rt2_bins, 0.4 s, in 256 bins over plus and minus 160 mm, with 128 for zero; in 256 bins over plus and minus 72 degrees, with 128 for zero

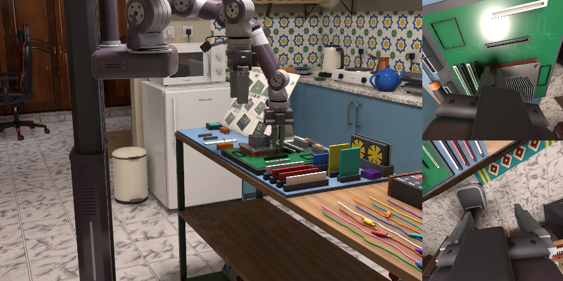R 291 -379 295, 0 0 -100, 0 -100 0, 94. L 492 -33 68, 1 0 -100, -100 9 -1, 13. Base. Camera 39 -1748 512, 12 96 -24, 99 -13 -1

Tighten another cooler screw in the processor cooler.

0 128 128 128 128 128 128 0 128 128 128 128 128 216 219 128 128 128
